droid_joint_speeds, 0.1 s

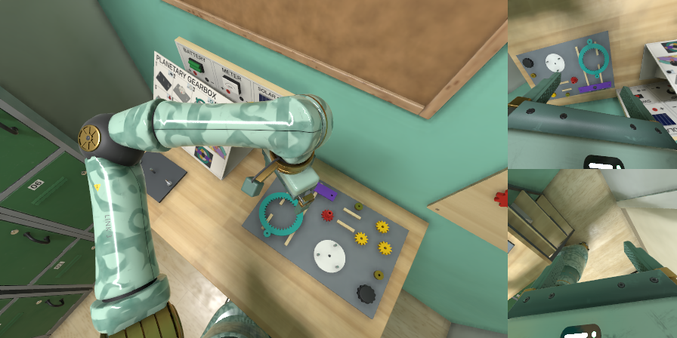R joints 109 61 -82 87 -138 137 155, 504 -404 272, 0 0 -100, 0 -100 0, 110. L joints 159 65 -131 109 158 -121 79, 408 366 324, 0 0 -100, 0 100 0, 110. Torso joints 298. Camera 278 225 776, 18 41 -89, 88 -48 -4

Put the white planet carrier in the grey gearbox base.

[0.01, 0.00, 0.00, 0.02, 0.00, 0.01, 0.01, 0.00, 0.01, 0.02, 0.00, 0.01, 0.00, -0.01, 0.00, 0.00, 0.000]
